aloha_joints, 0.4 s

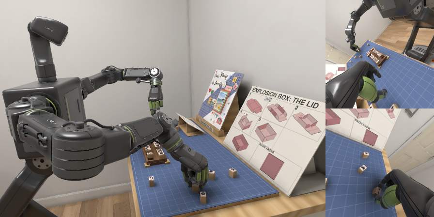R joints 89 53 -99 113 -132 79 -90, 511 -247 41, 0 0 -100, 92 -40 0, 9, tips 15 30 124, 15 64 125, 7 43 74, -10 40 66, -22 39 59. L joints 108 70 -108 95 133 -81 -79, 408 308 126, 0 0 -100, 18 98 0, 22, tips 15 -21 124, 15 -73 126, 7 -44 74, -10 -41 66, -21 -39 59. Torso joints 372. Base. Camera 386 -859 456, 6 96 -26, 99 -8 -7
[1.889, 1.214, -1.879, 1.654, 2.316, -1.409, -1.386, 0.23, 0.015, -0.021, 0.124, 0.015, -0.073, 0.126, 0.007, -0.044, 0.074, -0.010, -0.041, 0.066, -0.021, -0.039, 0.059, 1.548, 0.923, -1.721, 1.967, -2.303, 1.386, -1.568, 0.09, 0.015, 0.030, 0.124, 0.015, 0.064, 0.125, 0.007, 0.043, 0.074, -0.010, 0.040, 0.066, -0.022, 0.039, 0.059, 0.372, 0.000, 0.000, 0.000]

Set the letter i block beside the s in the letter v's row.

[1.889, 1.215, -1.879, 1.654, 2.316, -1.409, -1.387, 0.23, 0.015, -0.021, 0.125, 0.015, -0.073, 0.125, 0.007, -0.044, 0.074, -0.010, -0.041, 0.065, -0.021, -0.040, 0.059, 1.607, 0.908, -1.682, 2.044, -2.236, 1.459, -1.584, 0.00, 0.016, 0.047, 0.119, 0.018, 0.049, 0.121, 0.007, 0.043, 0.069, -0.010, 0.040, 0.061, -0.020, 0.040, 0.056, 0.372, 0.000, 0.000, 0.000]
